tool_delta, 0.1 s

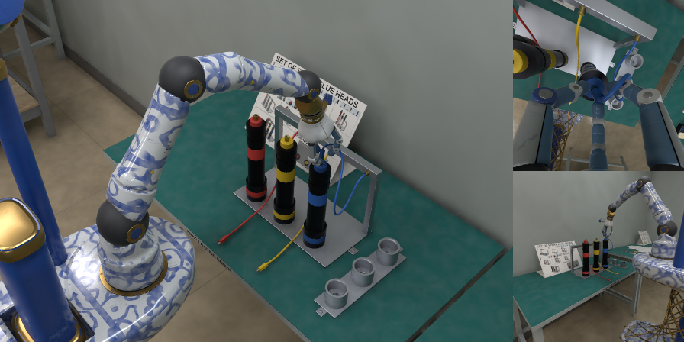R 168 1056 1211, 23 96 16, 56 0 -83, 27, tips 0 -22 146, 18 11 147, -19 10 147. Base. Camera 2132, 0 68 73, 100 0 0

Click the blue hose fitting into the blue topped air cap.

R500500503499477500501t500500500i500500500m500500500
